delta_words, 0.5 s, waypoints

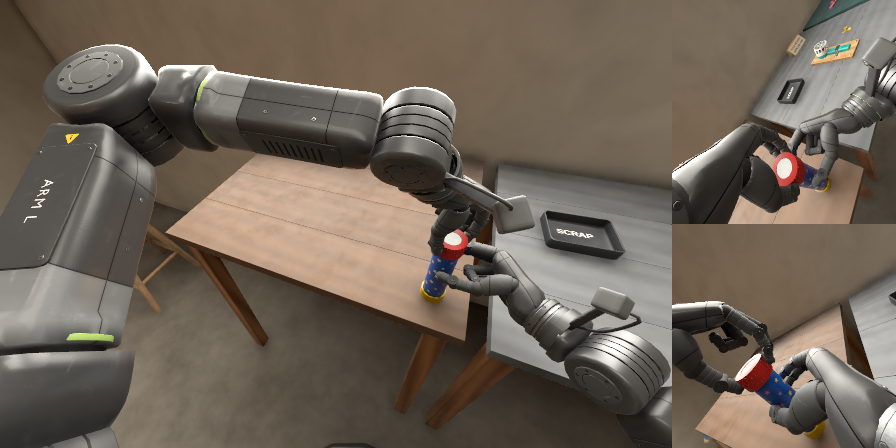R 164 383 273, -90 21 38, 39 -3 92, 33, tips 15 22 124, 24 70 125, 6 70 125, -10 43 56, -22 42 51. L 157 322 275, -1 100 1, -85 0 -52, 39, tips 15 -19 124, 24 -73 125, 6 -73 125, -10 -42 57, -22 -42 51. Base. Head 23 36. Camera 483, -5 71 71, 100 7 0

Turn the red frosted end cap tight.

R down 3 away 1 tipaway 0 close 14t499520495i499490498m500491497r500500500l500500500 L down 1 tipnear 1 cw 51 close 15t501482496i499508498m500509497r500500500l501501500 B500500500
